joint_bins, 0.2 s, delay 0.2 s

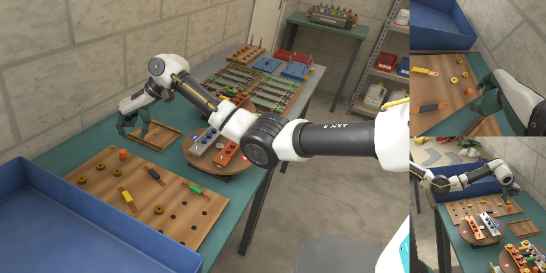R joints 45 27 63 43 -81 -37, 609 -406 91, -1 1 -100, 89 45 0, 18, tips 15 24 124, 15 71 125, 7 43 74, -10 40 66, -21 39 59. Torso joints 396. Base. Camera 252 235 598, 19 -81 -56, -95 -30 12

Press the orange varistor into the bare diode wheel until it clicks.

131 125 116 125 136 125 49 128 128 128 128 128 128 128 128 128 128 128 128 128 128 128 128 128 128 128
